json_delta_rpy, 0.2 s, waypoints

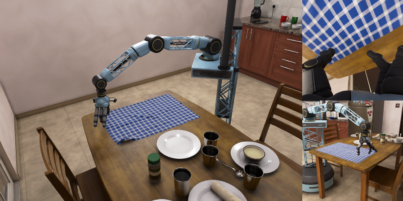R 737 622 64, 1 0 -100, -16 99 0, 98, tips 0 -66 177, 30 125 157, 0 55 178, -30 125 157. Camera 0 1835 968, 26 -83 -50, -96 -27 -5

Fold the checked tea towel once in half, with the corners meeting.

{"arm": {"position": {"x": 10.8, "y": -13.6, "z": 3.9}, "rotation": {"roll": -0.2, "pitch": 0.3, "yaw": -21.2}, "grip": 0.44, "thumb": {"thumb_x": 0.0, "thumb_y": 13.6, "thumb_z": -0.1}, "index": {"index_x": 0.0, "index_y": 0.8, "index_z": -0.1}, "middle": {"middle_x": 0.0, "middle_y": -18.8, "middle_z": 0.0}, "ring": {"ring_x": 0.0, "ring_y": 0.1, "ring_z": -0.1}}}
